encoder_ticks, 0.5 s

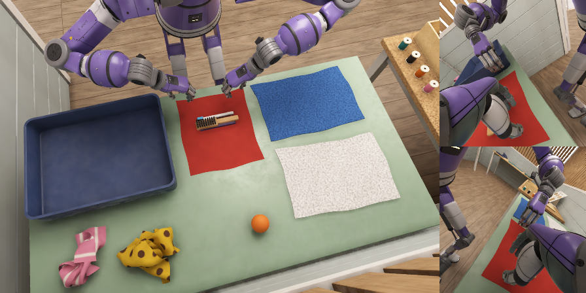R joints 51 65 -37 142 82 -67 -27, 296 -122 87, 0 0 -100, 5 100 0, 38, tips 15 21 124, 21 73 125, 4 74 125, -13 74 122. L joints 109 64 -107 139 77 -41 -15, 304 90 64, 0 0 -100, -5 100 0, 38, tips 15 -20 125, 21 -74 125, 4 -74 126, -13 -74 121. Torso joints 405. Base. Camera 899 -129 1040, -36 10 -93, 25 97 1
2630,2784,1626,3660,2985,1283,1744,38,15,21,124,21,73,125,4,74,125,-13,74,122,3291,2779,834,3627,2929,1585,1881,38,15,-20,125,21,-74,125,4,-74,126,-13,-74,121,405,0,0,2048

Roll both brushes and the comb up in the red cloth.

2575,2750,1568,3641,2896,1312,1706,38,15,20,124,21,73,125,4,74,125,-13,74,122,3280,2801,780,3642,2896,1613,1841,39,15,-20,125,21,-74,125,4,-74,126,-13,-74,121,404,0,0,2048
